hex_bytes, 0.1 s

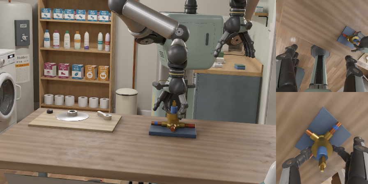R 158 437 1554, -1 100 0, -61 0 79, 48, tips 0 -34 144, 23 89 140, 0 32 146, -23 88 140. L 390 201 1630, 0 100 0, -96 0 -27, 126, tips 0 76 145, 23 -74 147, 0 -74 147, -23 -74 147. Base. Camera 1393, 1 22 97, 100 -4 0

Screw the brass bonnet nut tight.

7F17FE8018187FEABABCD8008008008007F18018008008008007F4807800800800800800800000800800800800800800800800800800800800800800800
